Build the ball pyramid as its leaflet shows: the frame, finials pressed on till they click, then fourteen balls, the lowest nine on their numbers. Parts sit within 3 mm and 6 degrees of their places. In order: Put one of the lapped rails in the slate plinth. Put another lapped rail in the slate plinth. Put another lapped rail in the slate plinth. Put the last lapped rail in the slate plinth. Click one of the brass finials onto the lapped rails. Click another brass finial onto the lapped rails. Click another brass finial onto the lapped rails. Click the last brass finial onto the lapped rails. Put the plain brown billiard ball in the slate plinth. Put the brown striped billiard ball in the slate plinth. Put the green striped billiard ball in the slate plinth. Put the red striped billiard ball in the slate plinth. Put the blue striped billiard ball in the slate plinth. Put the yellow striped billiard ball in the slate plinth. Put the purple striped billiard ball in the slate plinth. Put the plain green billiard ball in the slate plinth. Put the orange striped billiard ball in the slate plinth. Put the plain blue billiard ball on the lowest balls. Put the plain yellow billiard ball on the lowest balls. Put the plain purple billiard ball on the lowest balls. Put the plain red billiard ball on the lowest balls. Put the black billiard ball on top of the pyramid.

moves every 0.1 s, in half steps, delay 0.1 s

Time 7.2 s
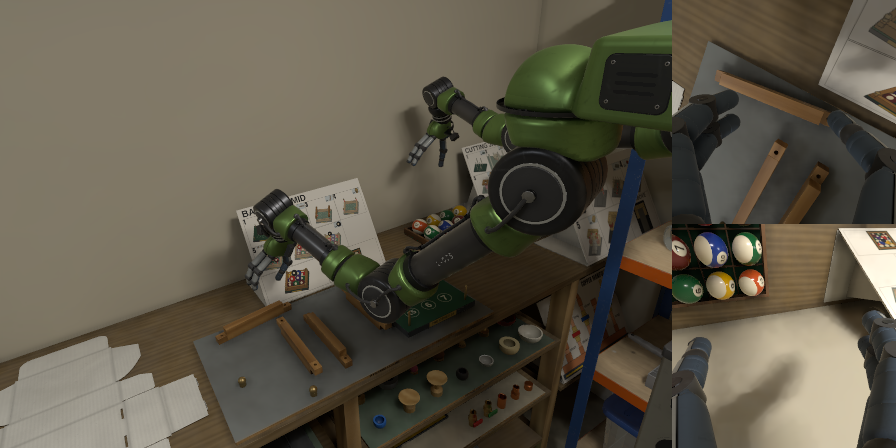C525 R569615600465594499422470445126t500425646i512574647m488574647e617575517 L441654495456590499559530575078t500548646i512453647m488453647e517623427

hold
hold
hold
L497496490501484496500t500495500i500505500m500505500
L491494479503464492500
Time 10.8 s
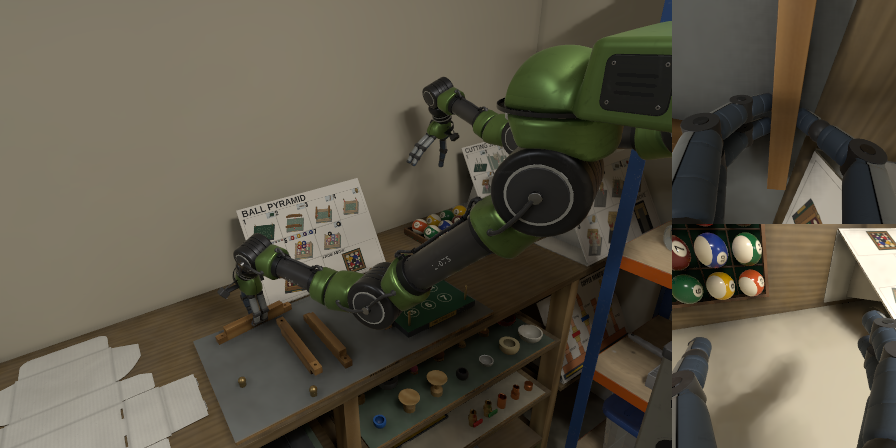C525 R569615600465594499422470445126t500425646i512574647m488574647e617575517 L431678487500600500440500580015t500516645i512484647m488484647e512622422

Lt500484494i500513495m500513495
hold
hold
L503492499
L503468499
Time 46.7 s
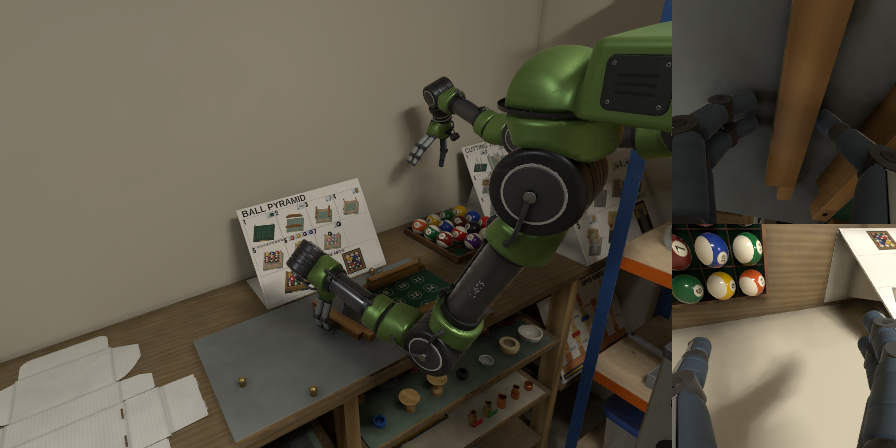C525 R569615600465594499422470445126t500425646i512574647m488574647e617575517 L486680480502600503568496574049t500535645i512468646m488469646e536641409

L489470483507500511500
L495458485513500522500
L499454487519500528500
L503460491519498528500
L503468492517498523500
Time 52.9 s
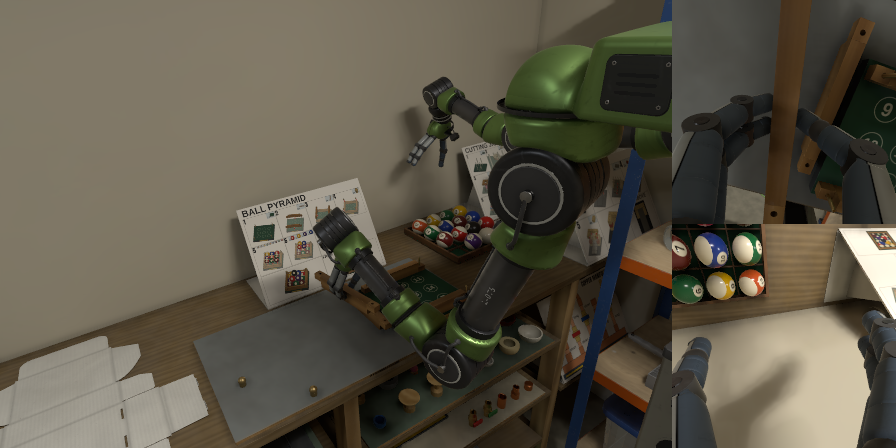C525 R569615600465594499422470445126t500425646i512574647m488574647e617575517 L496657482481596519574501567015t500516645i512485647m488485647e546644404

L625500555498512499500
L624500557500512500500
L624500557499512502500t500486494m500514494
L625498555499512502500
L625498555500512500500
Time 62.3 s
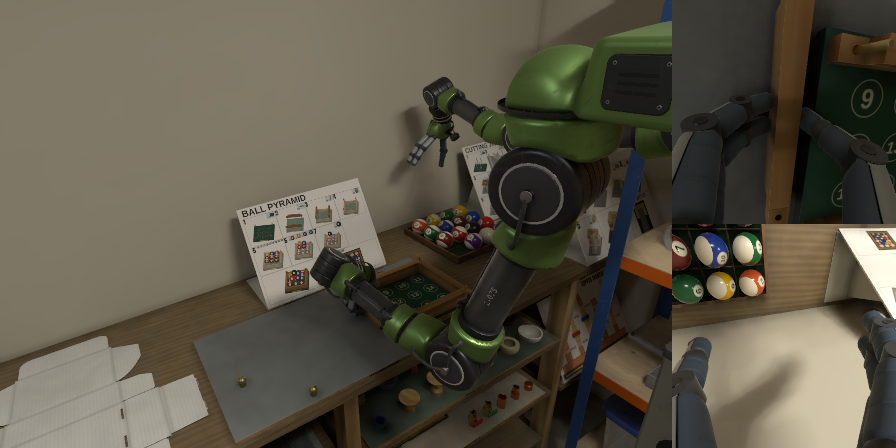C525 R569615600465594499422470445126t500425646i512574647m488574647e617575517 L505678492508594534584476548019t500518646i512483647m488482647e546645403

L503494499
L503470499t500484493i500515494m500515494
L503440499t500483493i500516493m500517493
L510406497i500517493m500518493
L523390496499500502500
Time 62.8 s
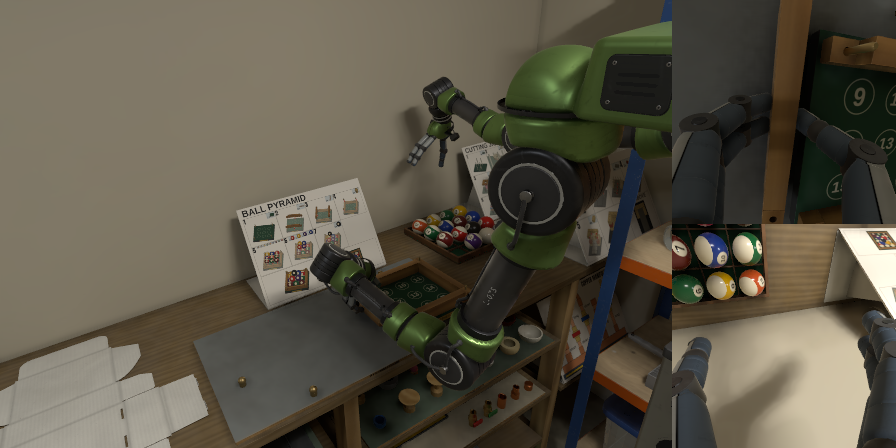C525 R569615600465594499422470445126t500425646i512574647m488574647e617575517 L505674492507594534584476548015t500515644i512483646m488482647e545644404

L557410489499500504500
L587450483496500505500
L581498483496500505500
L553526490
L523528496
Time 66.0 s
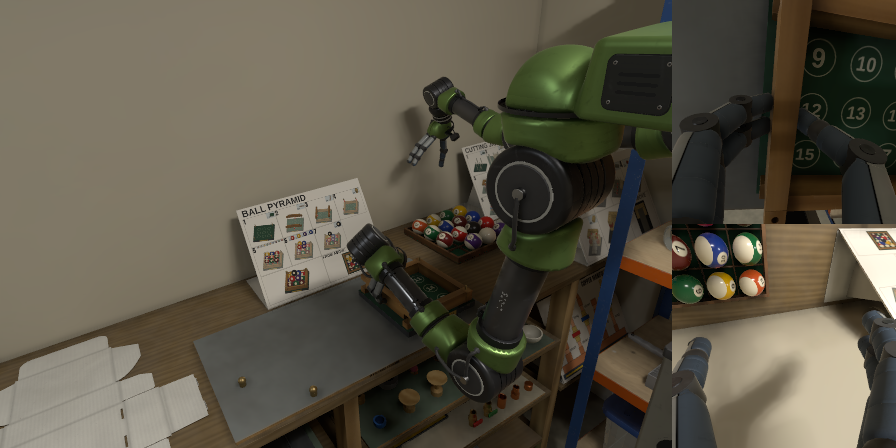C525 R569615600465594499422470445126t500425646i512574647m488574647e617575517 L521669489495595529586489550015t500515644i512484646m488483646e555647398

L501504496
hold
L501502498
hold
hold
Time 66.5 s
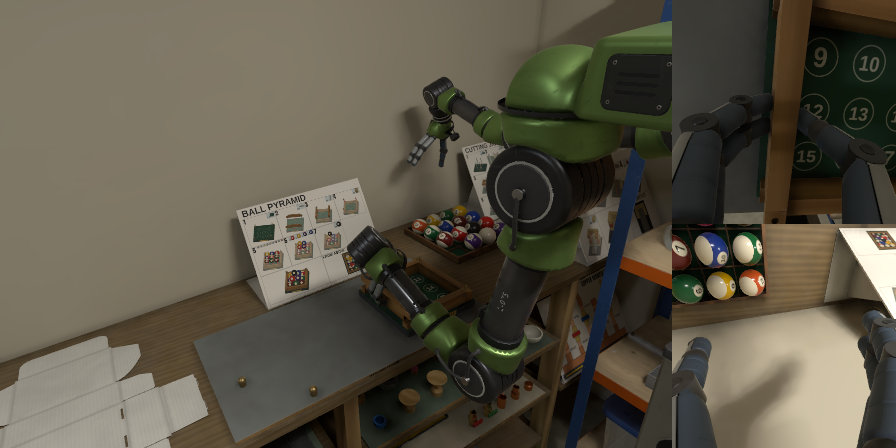C525 R569615600465594499422470445126t500425646i512574647m488574647e617575517 L521670489495595529586489550015t500515644i512484646m488483646e555647397

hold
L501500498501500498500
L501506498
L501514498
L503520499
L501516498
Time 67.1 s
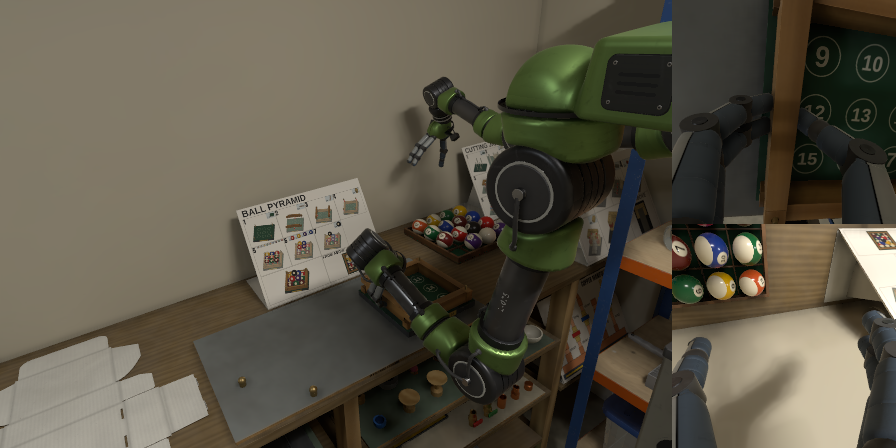C525 R569615600465594499422470445126t500425646i512574647m488574647e617575517 L520672489496595530586488550015t500515644i512484646m488483646e556647397

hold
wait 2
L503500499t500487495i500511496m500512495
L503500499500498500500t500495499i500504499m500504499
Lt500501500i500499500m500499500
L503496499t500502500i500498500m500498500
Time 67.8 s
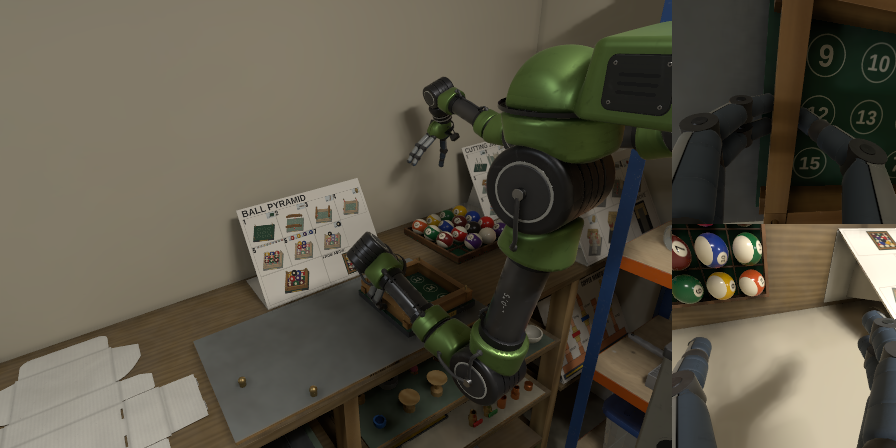C525 R569615600465594499422470445126t500425646i512574647m488574647e617575517 L520673489495595530586489550016t500517645i512484646m488484646e556647396

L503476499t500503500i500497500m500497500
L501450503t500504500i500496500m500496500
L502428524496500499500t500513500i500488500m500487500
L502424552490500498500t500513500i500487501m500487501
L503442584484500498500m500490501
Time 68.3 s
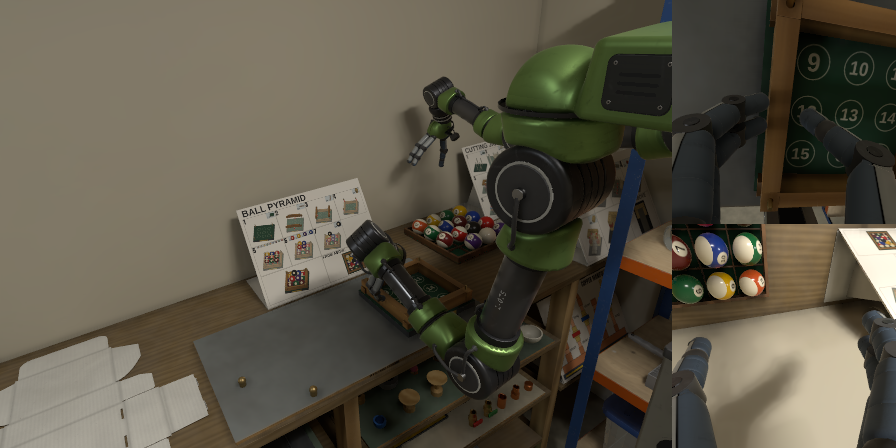C525 R569615600465594499422470445126t500425646i512574647m488574647e617575517 L521665492496596528585489551033t500526646i512476646m488475646e554647399

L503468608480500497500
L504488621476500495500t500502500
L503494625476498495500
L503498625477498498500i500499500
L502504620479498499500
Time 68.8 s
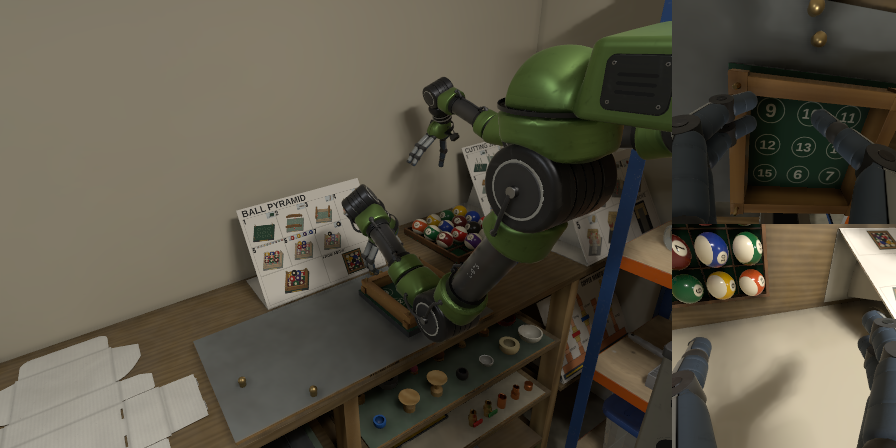C525 R569615601465594499422470445126t500425646i512574647m488574647e617575517 L521659516498599511585495553047t500533645i512469647m488468647e544636425

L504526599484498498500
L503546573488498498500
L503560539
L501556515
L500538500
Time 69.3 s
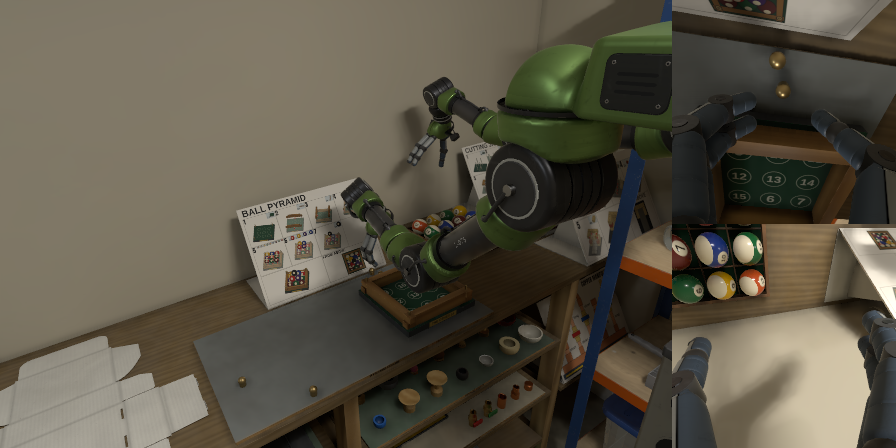C525 R569615601465594499422470445126t500425646i512574647m488574647e617575517 L521668534500600500584500554048t500533645i512468647m488468647e540621445

hold
hold
L501500498500500500500
hold
hold
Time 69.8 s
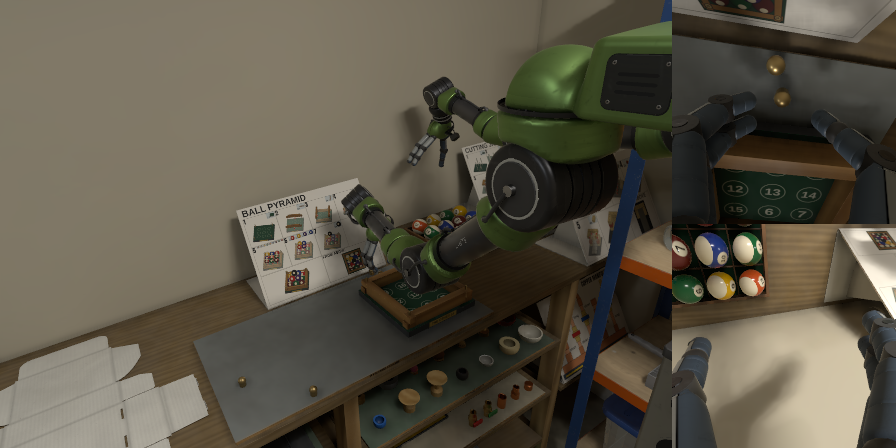C525 R569615600465594499422470445126t500425646i512574647m488574647e617575517 L521671534500600500584500554048t500533645i512468647m488468647e540622444

hold
L501512498t500492500i500509500m500509500
L500528500t500488500i500512500m500512500
L500538500t500488500i500512500m500512500
L500536500t500488500i500513500m500513500
L500524500t500491500i500509500m500509500
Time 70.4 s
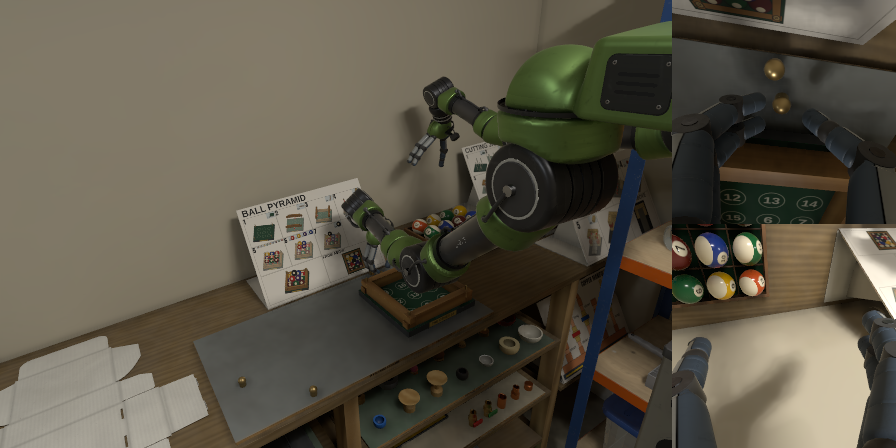C525 R569615600465594499422470445126t500425646i512574647m488574647e617575517 L521675535500600500584500554028t500523646i512478647m488478647e540621445

Lt500493498i500506498m500506498
L501502498t500497500i500503500m500504500
Lt500495499i500504499m500504499
Lt500490496i500508497m500509497
Li500508497
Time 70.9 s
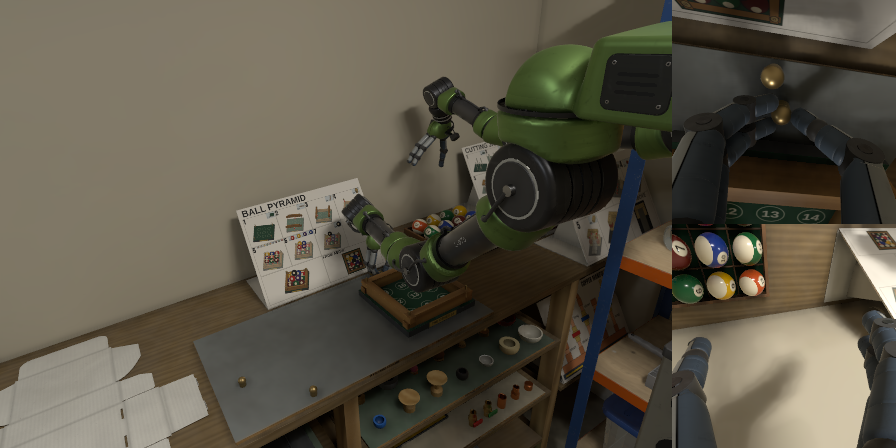C525 R569615600465594499422470445126t500425646i512574647m488574647e617575517 L521679535500600500584500554011t500514645i512487646m488487647e540621445

Lt500490495m500509496
L501494496t500490496i500508497m500509496
L501476496t500490496m500510496
L501450496
L503420499
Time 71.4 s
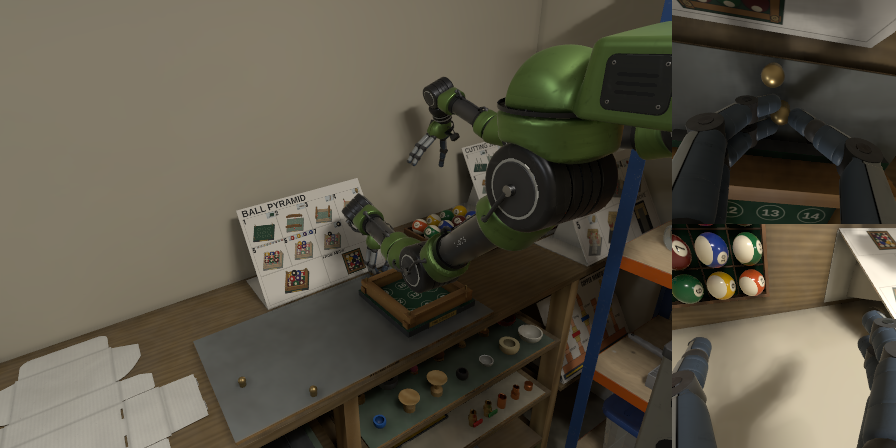C525 R569615601465594499422470445126t500425646i512574647m488574647e617575517 L521678535500600500584500554007t500512644i512489646m488488646e540621445

L509400499500498500500
L533402497500494500500
L563418496500490500500t500488495i500509497m500511496
L591450495500486500500t500487494i500510496m500513495
L608474497500482500500t500485493i500512495m500514494
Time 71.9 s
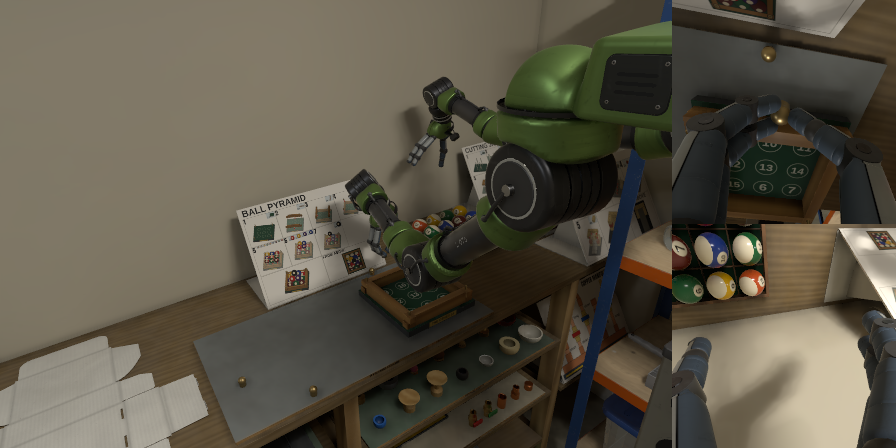C525 R569615601465594499422470445126t500425646i512574647m488574647e617575517 L526659535500600501583500556007t500512644i512489646m488488646e542622445

L615494496498480499500t500490496i500507497m500510496
L610504496500482500500t500491496m500509496
L581520496500486500500i500506498
L544530497
L516526497
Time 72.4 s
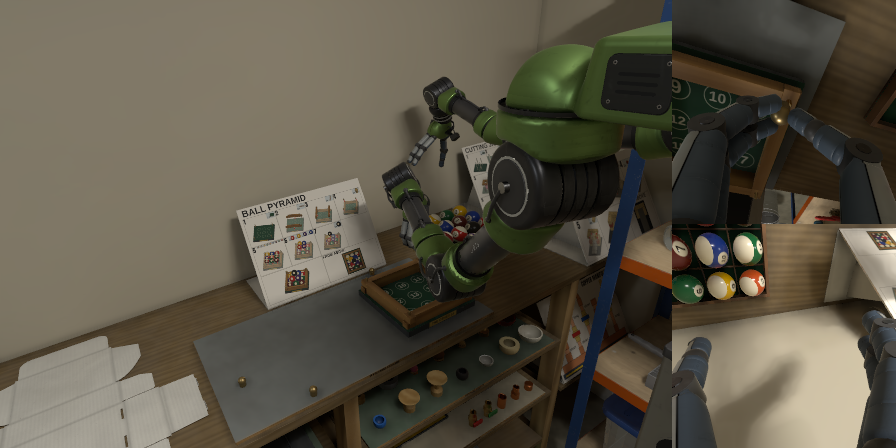C525 R569615601465594499422470445126t500425646i512574647m488574647e617575517 L549657535499600500575500567006t500512644i512490645m488488646e553628442

hold
L501504496501500498500
hold
L499498497
hold
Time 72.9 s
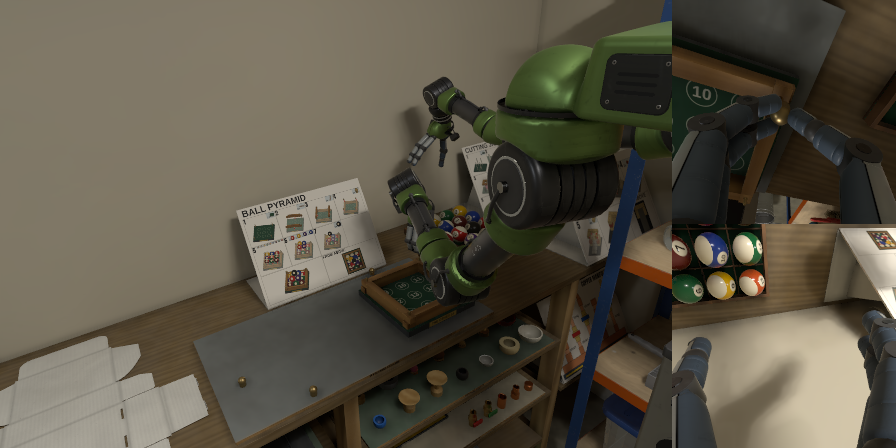C525 R569615601465594499422470445126t500425646i512574647m488574647e617575517 L551661535500600500574500568006t500512644i512489646m488488646e554629441

hold
hold
L501504498497500508500
L500510500494500515500
L502514501495500513500
L501516498497500508500
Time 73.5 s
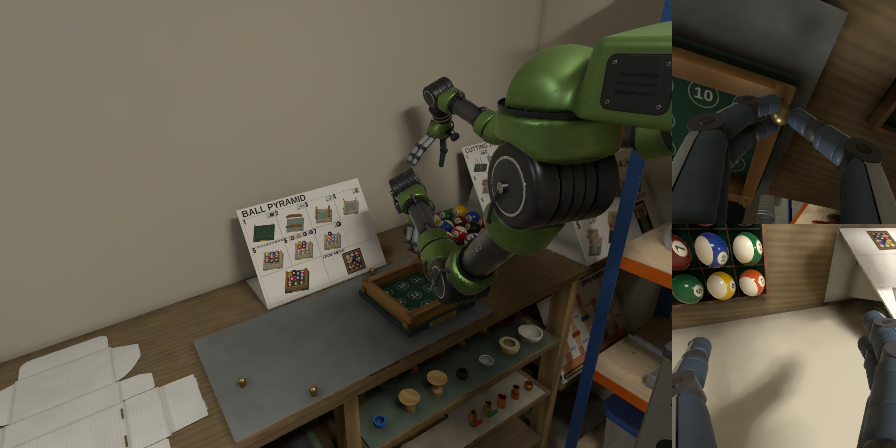C525 R569615601465594499422470445126t500425646i512574647m488574647e617575517 L551662535496600499573504568006t500512644i512489646m488488646e555628441

L501518498
L501522498
L501522498
L500524496i500507497m500511496
L500524496t500488495i500510496m500514495
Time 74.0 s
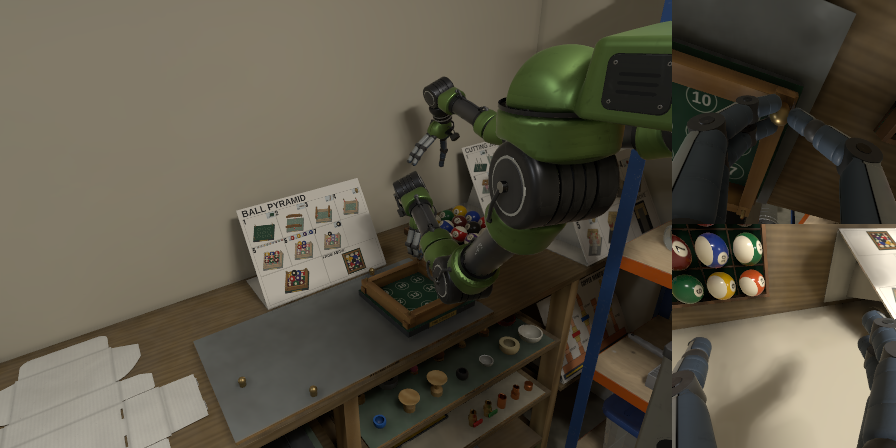C525 R569615600465594499422470445126t500425646i512574647m488574647e617575517 L551665535493600498573507568006t500511644i512489646m488488646e556628441

L499520497t500486494i500512495m500516494
L499506497t500482491i500514494
L499492497
L499490497
Lm500517493
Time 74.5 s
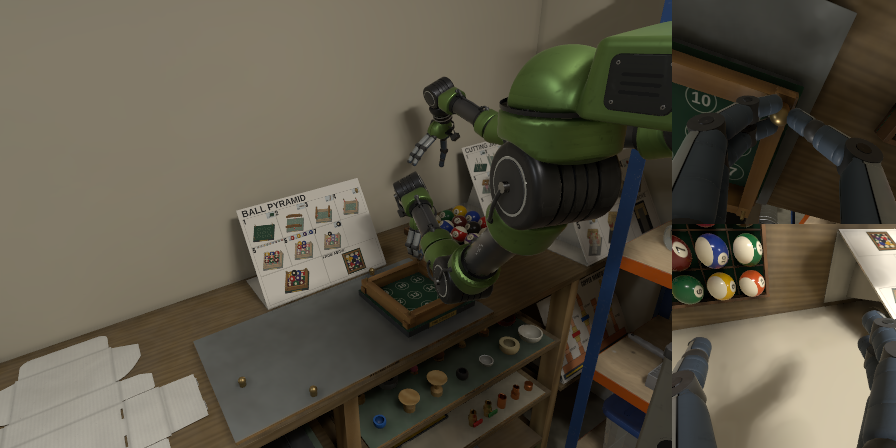C525 R569615600465594499422470445126t500425646i512574647m488574647e617575517 L551665535493600498573507568005t500511643i512490645m488488646e556628441

hold
Lt500484492i500510496
Lm500516493
Lt500488495i500507497m500512495
Lt500496499i500502499m500504499
L501496496t500501500i500499500m500499500
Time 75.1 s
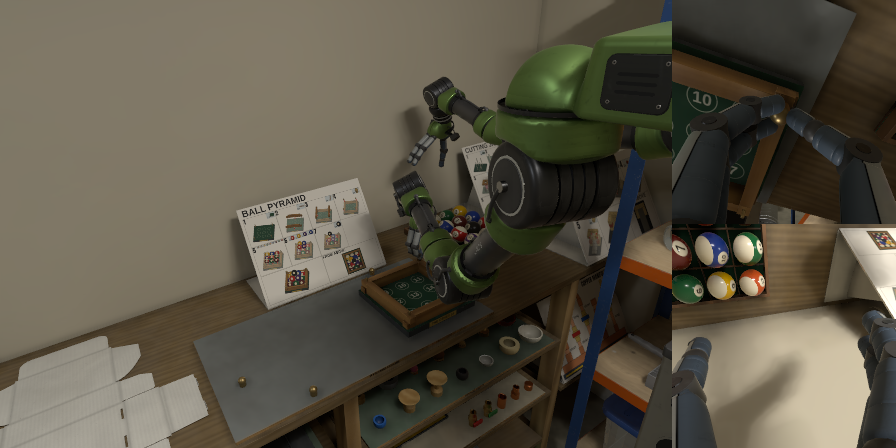C525 R569615601465594499422470445126t500425646i512574647m488574647e617575517 L551665535493600497573507568004t500511643i512492645m488488646e556628441

Lt500502500i500498500m500498500
L499496497t500503500i500497500m500497500
L492482497t500504500i500495500m500496500
L480468501500498500500t500514501i500483501m500486500
L449466507501496498500t500517501i500479501m500483500
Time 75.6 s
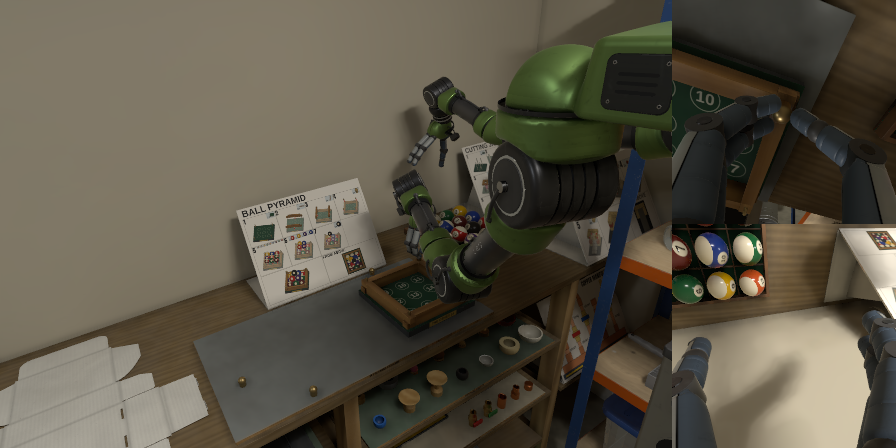C525 R569615601465594499422470445126t500425646i512574647m488574647e617575517 L550663535493600497573507568013t500515644i512488645m488483647e556628441

L417476512502494494500t500515501i500483501m500486500
L393488514503492492500
L384496515503492492500
L384502515504490495500
L390508515504492495500
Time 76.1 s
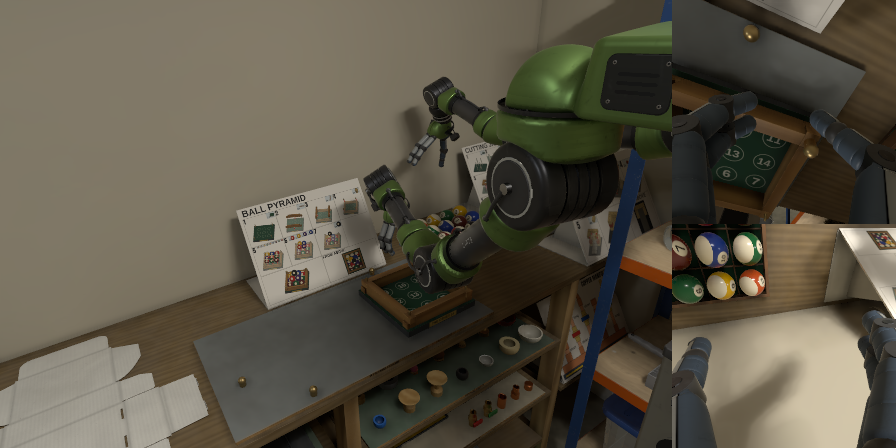C525 R569615601465594499422470445126t500425646i512574647m488574647e617575517 L530659538497600498570503572047t500532645i512469646m488468647e547623445

L413528510503492497500t500501501
L440548508
L468558501
L487552500
L497532497
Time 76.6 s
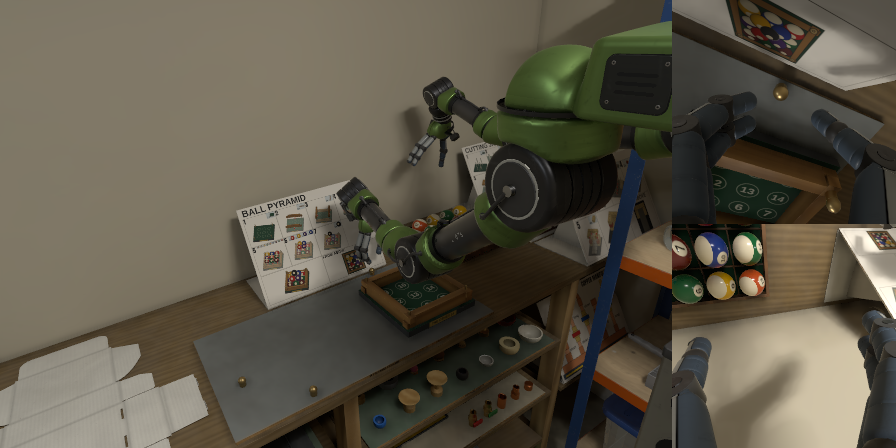C525 R569615601465594499422470445126t500425646i512574647m488574647e617575517 L515668541500600499567501574048t500533646i512469646m488468647e538617448

hold
hold
hold
L501514498t500495500i500503501m500504500
L501530498t500487500i500511501m500512500
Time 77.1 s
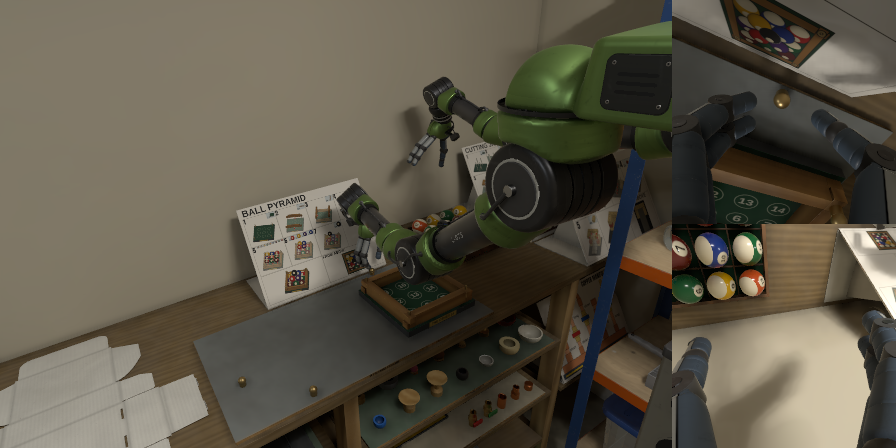C525 R569615600465594499422470445126t500425646i512574647m488574647e617575517 L515671541499600500567500574048t500533646i512469646m488468647e538618448

L501538498t500487500m500512500
L501536498t500487500i500513500m500512500
L501522498t500488500i500513500m500513500
L501510498t500493500i500506500m500508500
Lt500495499i500506499m500506499
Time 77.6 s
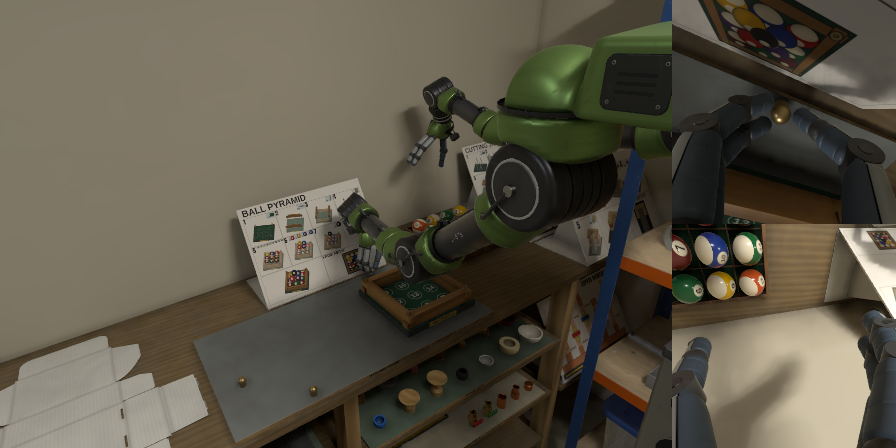C525 R569615601465594499422470445126t500425646i512574647m488574647e617575517 L514678541499600500567501574017t500517646i512483647m488482647e537617448

Lt500497499i500502499m500502499
Lt500493497i500505498m500504498
Lt500491495i500506497m500507497
Lt500493497i500505498m500506498
L501494496t500493497m500508497
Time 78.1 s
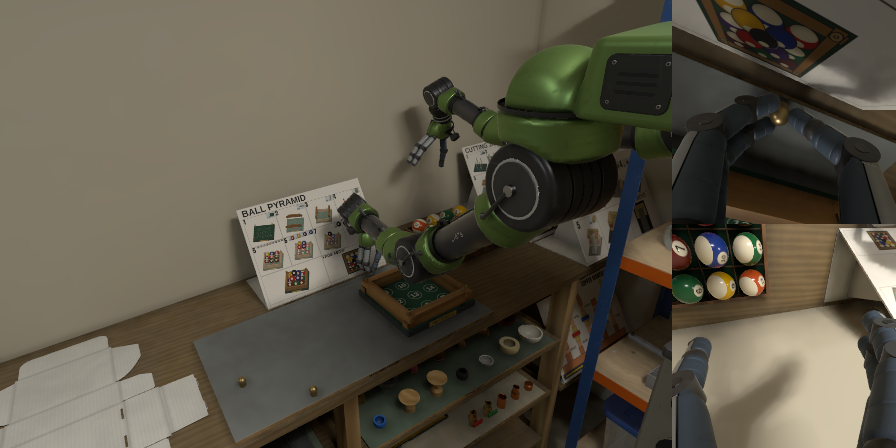C525 R569615601465594499422470445126t500425646i512574647m488574647e617575517 L514679541499600500567500574008t500511645i512488646m488485647e537617448

L501474496t500491497i500506498m500509497
L501448496m500510496
L501418496
L502400490501496498500
L495402466501486498500
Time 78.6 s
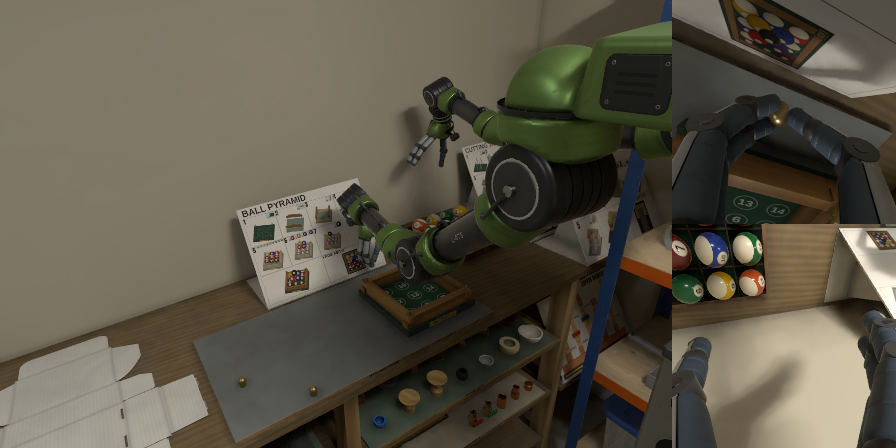C525 R569615601465594499422470445126t500425646i512574647m488574647e617575517 L515669541499600500567500575007t500511645i512489646m488486646e538618448

L488420436500472500500t500491496i500506498
L482452406498460499500t500490496i500507498m500511496
L479476390498452499500t500488495m500512496
L479496384498448499500t500489495
L480506388500450500500
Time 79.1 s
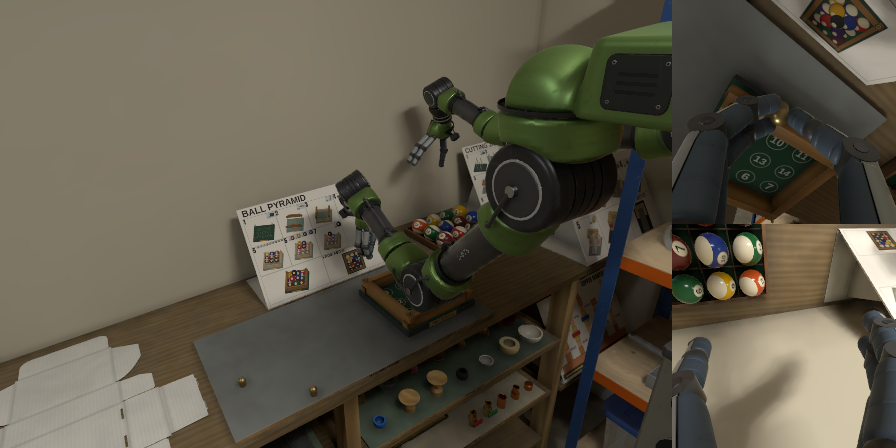C525 R569615600465594499422470445126t500425646i512574647m488574647e617575517 L511656524500600501546499589007t500511645i512489646m488486647e539628437

L486522418500464500500t500490496m500511496
L491532454498480499500i500506498
L498528482498492499500t500491497m500510496
Lt500495498i500503499m500508497
Lm500507497
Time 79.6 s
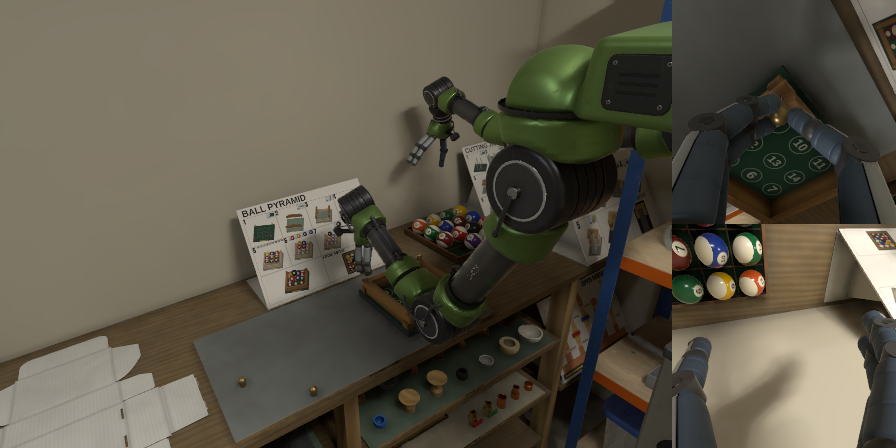C525 R569615600465594499422470445126t500425646i512574647m488574647e617575517 L509660511500600501526499596007t500511645i512489646m488486647e543637424

Li500502499
L501498496
hold
Li500503499
L501498498499500502500
L500504500494500504500m500508497
